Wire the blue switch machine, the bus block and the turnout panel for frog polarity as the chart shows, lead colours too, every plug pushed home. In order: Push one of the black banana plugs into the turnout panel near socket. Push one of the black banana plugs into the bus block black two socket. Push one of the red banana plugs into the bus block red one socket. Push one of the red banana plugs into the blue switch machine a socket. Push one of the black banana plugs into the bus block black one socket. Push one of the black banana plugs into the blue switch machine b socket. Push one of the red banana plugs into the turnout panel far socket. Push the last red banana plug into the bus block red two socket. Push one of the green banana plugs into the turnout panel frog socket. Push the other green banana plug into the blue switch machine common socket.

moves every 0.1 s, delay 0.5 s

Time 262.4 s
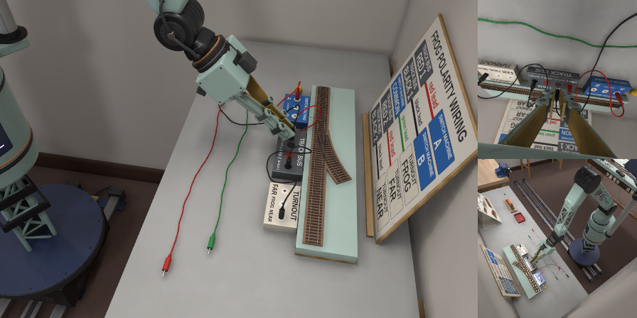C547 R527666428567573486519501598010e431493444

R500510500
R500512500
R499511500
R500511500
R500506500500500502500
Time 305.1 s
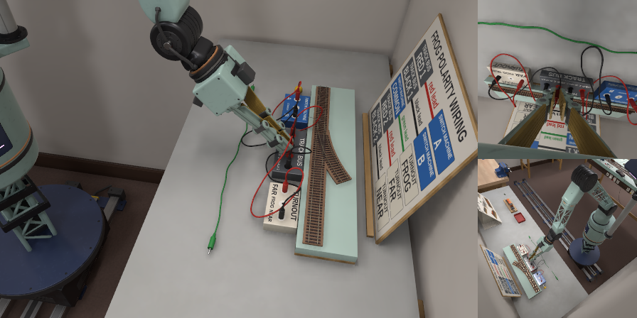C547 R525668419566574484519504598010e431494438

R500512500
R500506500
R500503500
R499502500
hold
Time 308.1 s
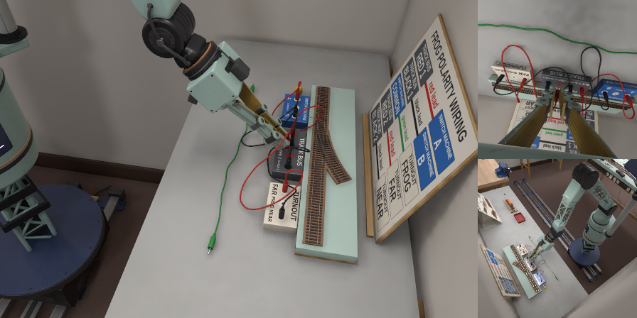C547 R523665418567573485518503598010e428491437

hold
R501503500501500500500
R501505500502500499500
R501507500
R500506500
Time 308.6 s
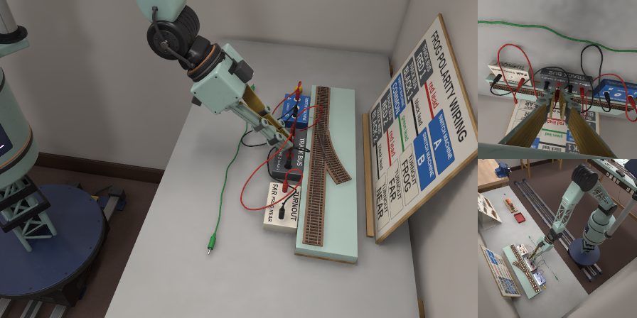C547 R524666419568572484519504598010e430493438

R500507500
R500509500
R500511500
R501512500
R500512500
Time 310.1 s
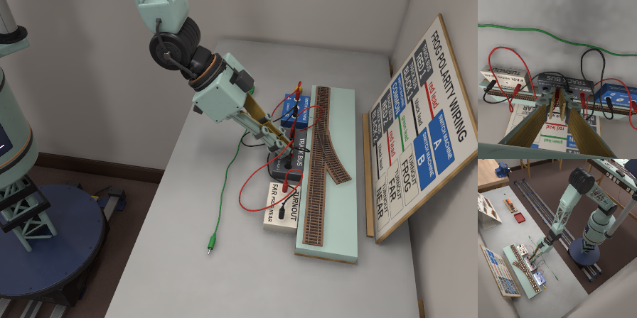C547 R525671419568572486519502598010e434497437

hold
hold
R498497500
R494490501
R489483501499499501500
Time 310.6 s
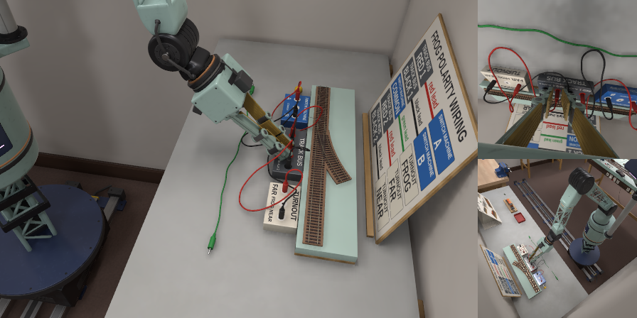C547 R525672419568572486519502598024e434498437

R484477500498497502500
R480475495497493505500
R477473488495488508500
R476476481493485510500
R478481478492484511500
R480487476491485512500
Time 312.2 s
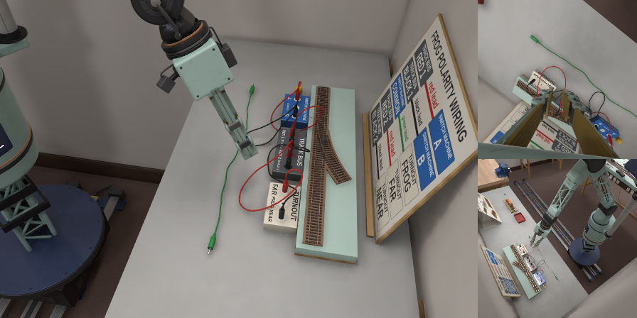C547 R501652400539591486474525593024e408475430

R492505481488488513500
R493506481488488514500
R492507482488489514500
R493508483488489513500
R493509484488489513500
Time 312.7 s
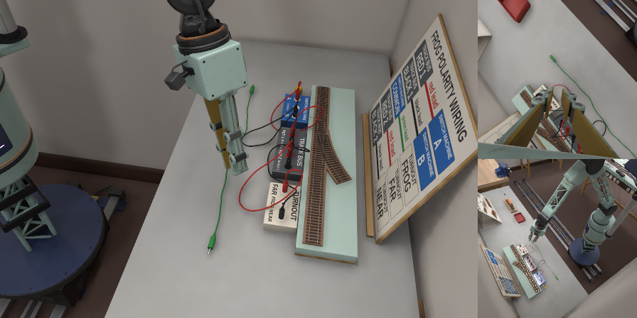C547 R496652388519595475450531581024e411477429

R494509485488489514500
R494511484488489514500
R494512484488489514500
R493513486488489515500
R495515487488489515500
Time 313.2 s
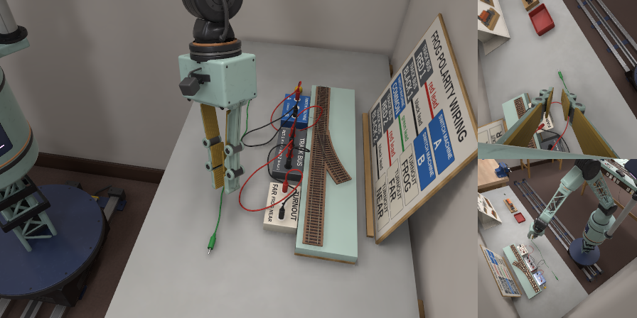C547 R492655378504592461428530562024e418483430

R495517487488489515500
R496517488489490514500
R497517491490491512500
R497516493491492510500
R497515495493494508500
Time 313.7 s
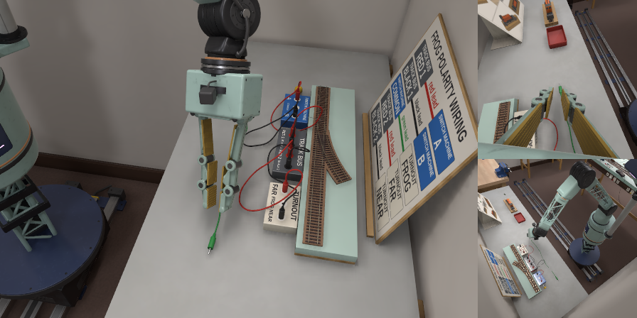C547 R489661371492583445411519541024e428492432

R499514496495496506500
R499511497497498504500
R500508498
R500505499
hold
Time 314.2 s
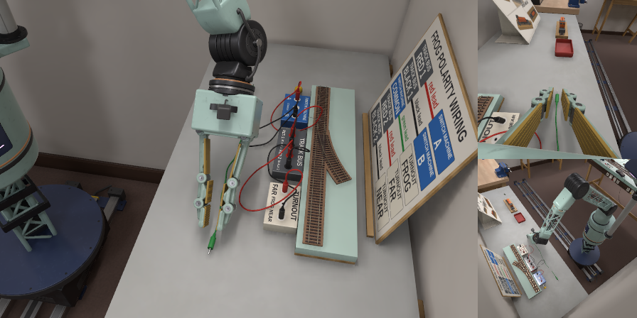C547 R487669365486571431403504524024e440505435

hold
hold
R500501500
hold
hold
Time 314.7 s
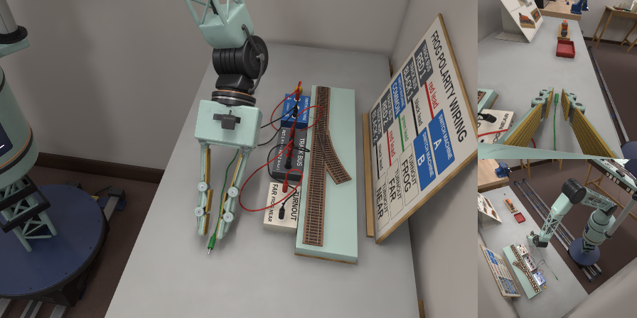C547 R486673364484568428402500522024e445512435

hold
R500506501500500500494
R500511501
R500513500
R500509500
R500506500
R500504500
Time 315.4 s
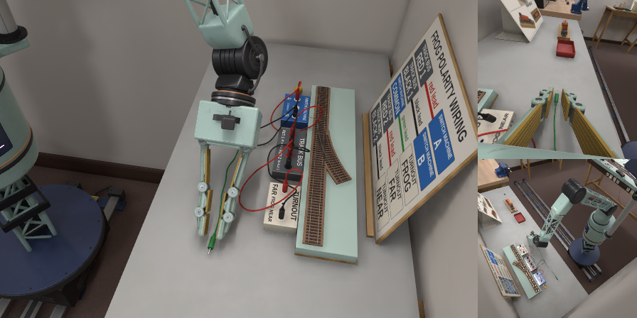C547 R486673364484568428402500522024e445512435

hold
hold
R500501500500500500491
R500501500500500500491
R500501500501500500491
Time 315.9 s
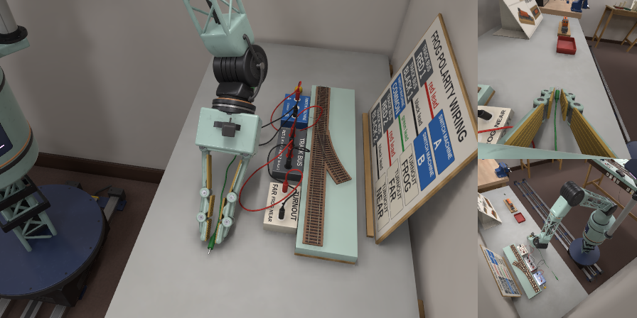C547 R486678364484567428402500522018e448516435

R500501500501500500492
R500501500500500500494
R500501500500500500495
R500501500500500500495
hold
hold
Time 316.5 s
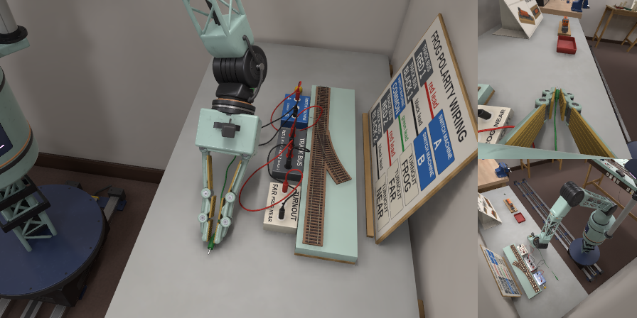C547 R486678364484568428402500522011e448516435

hold
hold
hold
R500495500
R500488500500500499500
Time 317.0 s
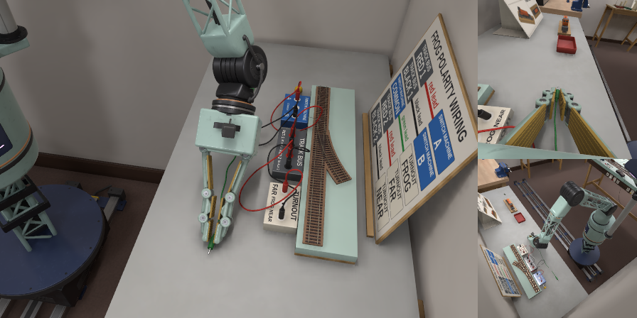C547 R486678364484568428402500522010e448516435

R500481501502502496500
R500478501504505493500
R501478501506508490500
R501479502508510487500
R502482503509511486500
R503483504510511485500
R504485505510511485500
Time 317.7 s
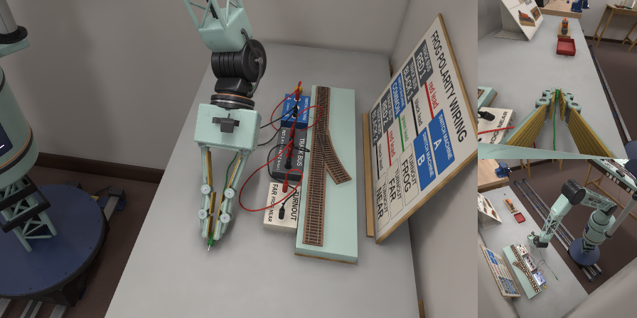C547 R486674365485568429403502522010e445512435

R503486505510511486500
R504488505510511486500
R504489505510511486500
R504490506510511486500
R504490506510511486500
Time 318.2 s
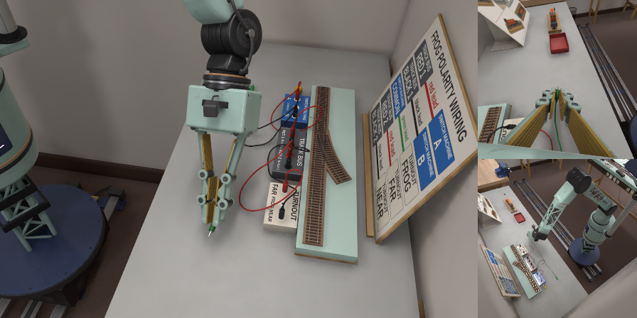C547 R487664366491579440410520540010e433498431

R505492506510512486500
R505493506510512487500
R505494507510512487500
R506494507510512487500
R506494507510512487500
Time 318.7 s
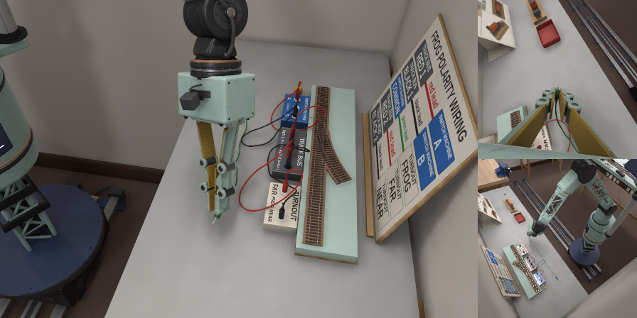C547 R489658369501589454427533560010e422487428

R506496507510512487500
R507498508510512487500
R508498507510511486500
R509499508510508485500
R509501509510506483500
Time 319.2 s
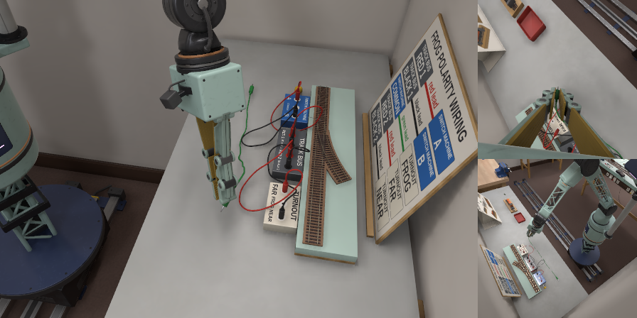C547 R492654372514593466451536579010e414481424

R511503510510504482500
R512506510510503481500
R512510512510506483500
R515509509510509485500
R517512508511511487500
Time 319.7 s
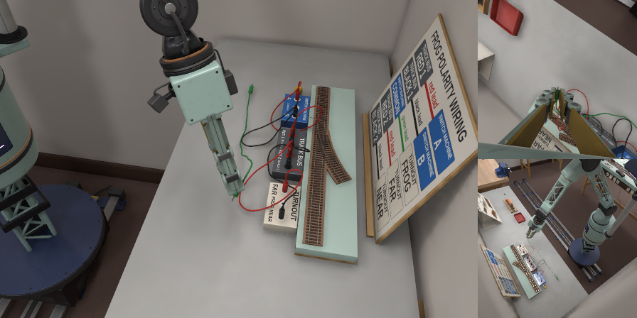C547 R496652376530592477477531592010e408477421

R520513507511512488500
R521516505509511490500
R522517504508510491500
R521518501506508493500
R518515500504505494500
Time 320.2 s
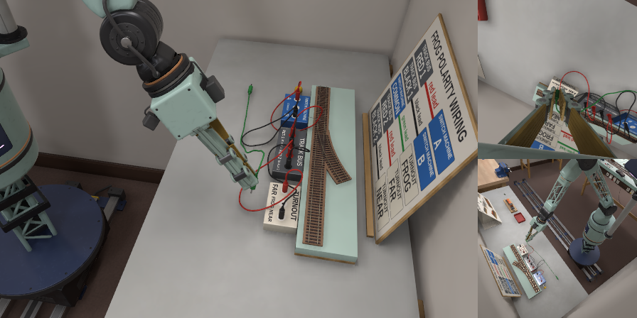C547 R503654381554583486495519598010e408479415

R513512499
R508509499500501499500
R504505499
hold
R500501500
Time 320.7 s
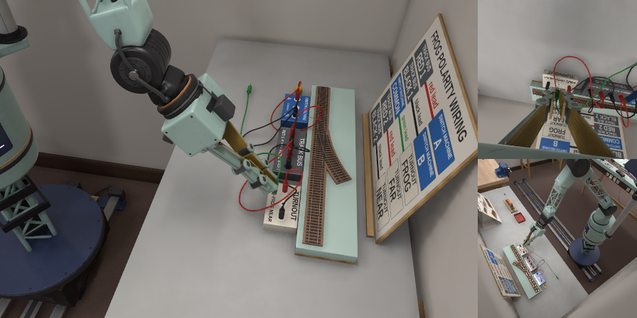C547 R514662383564576487516503599010e418489412

hold
hold
hold
R499501500501500499500
R499504500501500498500
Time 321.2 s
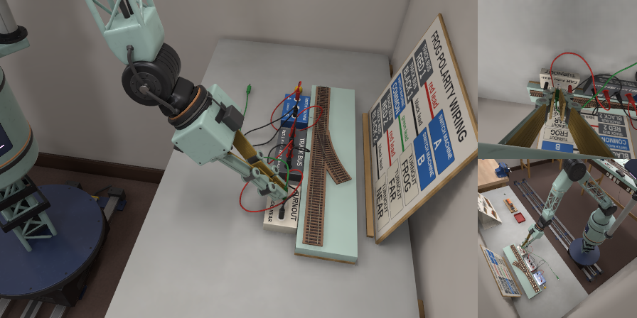C547 R518666382566574487519501598010e422493411

R499505500
R500507500
R499507500
R500508500
R500509501
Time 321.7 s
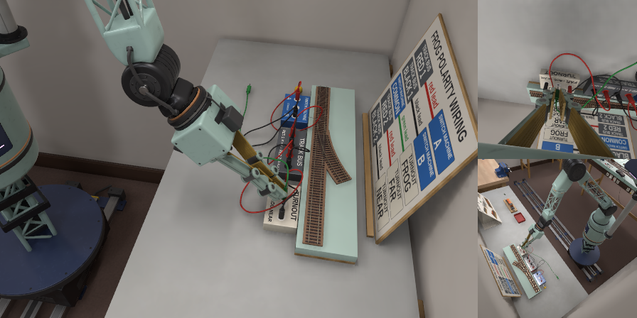C547 R518666382566574487519501598010e423494411

R500511501
R499511500
R499511500
R500507500
R500499501
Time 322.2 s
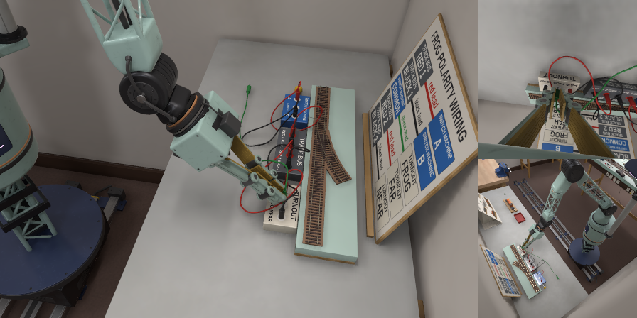C547 R518669382568572487519500598010e425496409

hold
R499499501
hold
R500499500
R500499500501499501514
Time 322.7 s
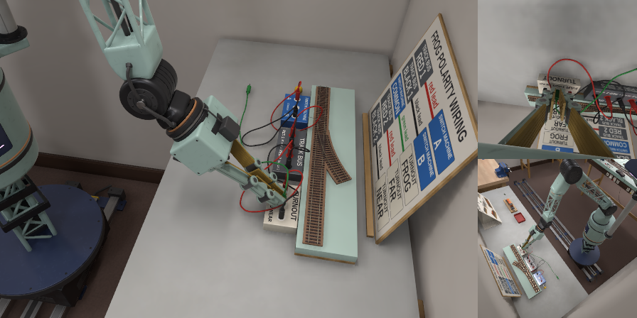C547 R518671382568572487519500598010e426498409

hold
hold
hold
R500499500
R496493501
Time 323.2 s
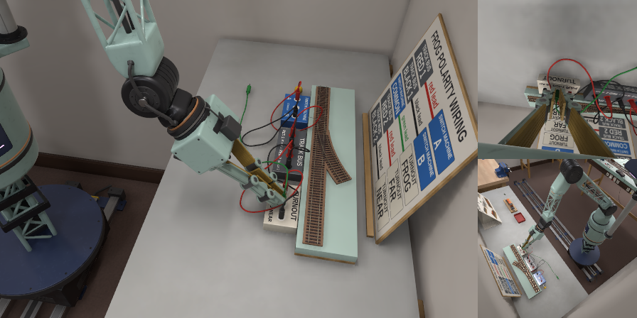C547 R518671382567573488518500598010e426498409

R492486502500501500500
R488479506501503501500
R486476512503506502500
R485474524505510504500
R485474536508514506500
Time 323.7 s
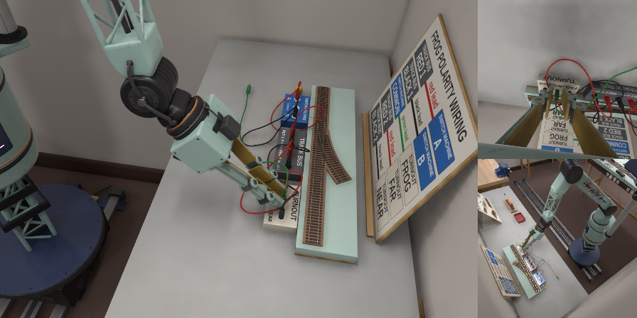C547 R518671383568573487518500598024e426498409

R488478544510516508500
R490483547512516508500
R494488548513514509500
R495491549513511511500
R497493551513506514500
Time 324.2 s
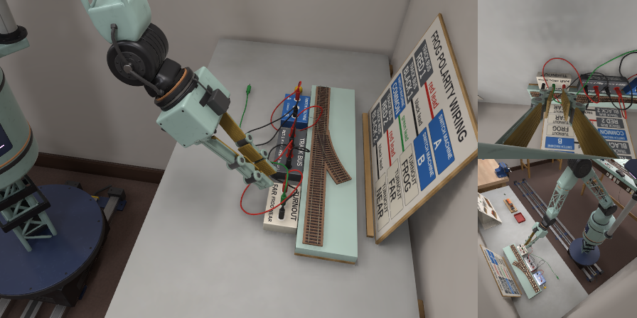C547 R511659390564575484529495596024e418487416

R499494551513503516500
R500496549514504515500
R502497549515507513500
R501500544516510510500
R501501539517512508500
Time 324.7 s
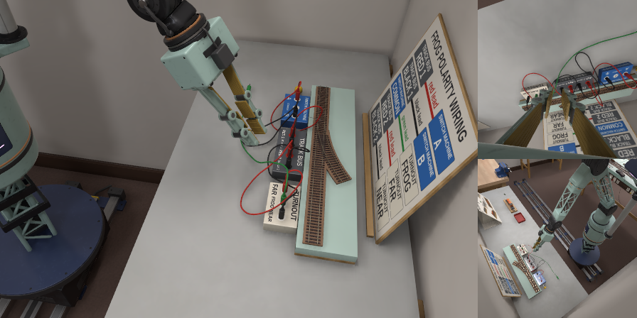C547 R506652413548587487553483583024e411476436

R500503537517512507500
R501503535517512506500
R500505534517512506500
R501506533517512507500
R501507532517512508500
